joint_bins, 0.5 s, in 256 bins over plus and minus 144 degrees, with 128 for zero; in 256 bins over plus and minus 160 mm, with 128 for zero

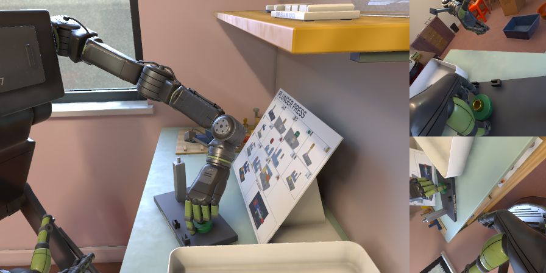R joints 15 32 -10 76 -80 93 -121, 402 -179 101, -37 91 17, 34 31 -89, 96, tips 15 -12 123, 21 106 124, 4 106 125, -13 107 122, -28 104 102. L joints 65 10 -73 36 103 -69 -84, 568 54 37, 0 1 -100, 13 99 1, 38, tips 15 -10 124, 15 -83 126, 6 -44 67, -10 -40 60, -22 -41 54. Torso joints 459. Base. Camera 859 -511 504, -41 84 -37, 90 43 -3

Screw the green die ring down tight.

128 128 128 128 128 128 128 255 128 128 128 128 128 128 128 128 128 128 128 128 128 128 128 127 140 119 154 110 152 182 103 128 127 128 128 128 128 128 129 132 128 128 130 128 129 131 128 128 128 128
